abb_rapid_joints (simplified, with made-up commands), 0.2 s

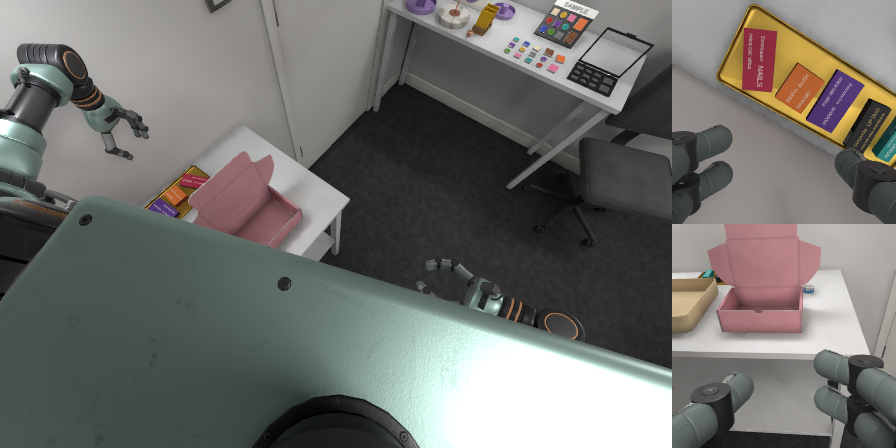R joints -42 43 120 111 -51 -7, 278 -142 272, 24 90 -35, 97 -26 0, 35, tips 0 -26 146, 12 25 147, -12 25 147. L joints 8 67 65 61 -86 -15, 400 713 276, -2 8 -100, -99 -14 1, 59, tips 0 38 146, 12 -38 146, -12 -38 146. Torso joints 876. Base. Head 17 68. Camera 116 35 853, 36 10 -93, 29 -96 1
T_ROB_R: MoveAbsJ [-42.0,42.9,120.0,110.7,-50.9,-7.4], v10, fine, tool0;
T_ROB_R: g_MoveTo 34.6;
T_ROB_R: Set_thumb [0.0,-26.4,145.6];
T_ROB_R: Set_index [11.5,25.2,147.0];
T_ROB_R: Set_middle [-11.5,25.2,147.0];
T_ROB_L: MoveAbsJ [7.8,66.8,64.8,60.8,-86.1,-14.7], v10, fine, tool0;
T_ROB_L: g_MoveTo 58.9;
T_ROB_L: Set_thumb [0.0,38.4,145.6];
T_ROB_L: Set_index [11.5,-37.6,146.4];
T_ROB_L: Set_middle [-11.5,-37.6,146.4];
Set_torso [875.6];
Set_base [0.0,0.0,0.0];
Set_head [17.1,67.6];

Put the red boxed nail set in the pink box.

T_ROB_R: MoveAbsJ [-41.6,43.8,119.1,112.5,-50.9,-8.4], v80, fine, tool0;
T_ROB_R: Set_thumb [0.0,-26.7,145.7];
T_ROB_R: Set_index [11.5,25.4,147.1];
T_ROB_R: Set_middle [-11.5,25.4,147.1];
T_ROB_L: MoveAbsJ [6.7,67.5,66.7,61.5,-86.1,-13.1], v300, fine, tool0;
T_ROB_L: g_MoveTo 59.4;
T_ROB_L: Set_thumb [0.0,38.7,145.6];
T_ROB_L: Set_index [11.5,-38.1,146.2];
T_ROB_L: Set_middle [-11.5,-38.1,146.2];
Set_base [15.3,1.8,-2.1];
